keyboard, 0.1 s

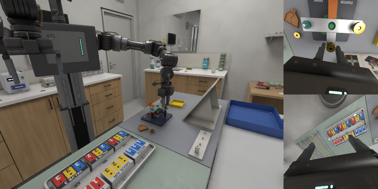R -342 78 423, 0 100 0, 80 0 60, 110. L 148 350 775, 1 100 0, 73 0 68, 34. Camera 465, -1 33 94, 100 3 0

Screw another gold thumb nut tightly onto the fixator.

L> q4 x34
